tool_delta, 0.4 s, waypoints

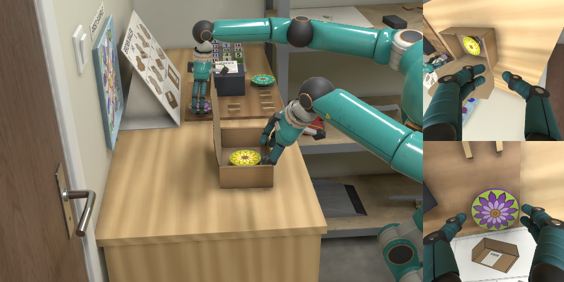R -67 759 1641, -10 100 0, -12 -1 -99, 97, tips 0 -58 146, 12 56 147, -12 57 147. L 101 641 1115, -37 79 49, -21 45 -87, 29, tips 0 24 145, 12 -22 147, -12 -22 146. Base. Camera 801, -2 48 88, 100 4 0

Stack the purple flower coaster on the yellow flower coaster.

R501500506500501500498t500504500i500497500m500496500 L501501501500500500499t500500500i500500500m500500500 B500500500
